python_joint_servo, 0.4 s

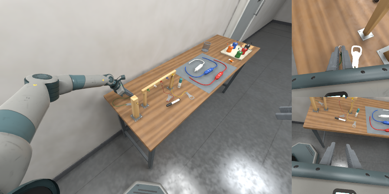R joints 74 107 -74 121 -62 54 -38, 436 -487 376, 46 46 -76, 70 -71 0, 36. L joints 72 33 -106 63 -64 32 -47, 767 184 45, 29 -49 -82, -86 -51 0, 9. Torso joints 884. Base. Camera 133 6 756, 66 7 -75, 10 -100 0
right.servo_j([1.287, 1.870, -1.291, 2.119, -1.087, 0.940, -0.662])
right.gripper.move(0.036)
left.servo_j([1.262, 0.575, -1.849, 1.108, -1.119, 0.550, -0.812])
left.gripper.move(0.009)
torso.move(0.884)
base.move(0.000, 0.000, 0.000)

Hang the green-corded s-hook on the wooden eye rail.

left.servo_j([1.296, 0.594, -1.878, 1.161, -1.147, 0.530, -0.752])
left.gripper.move(0.005)
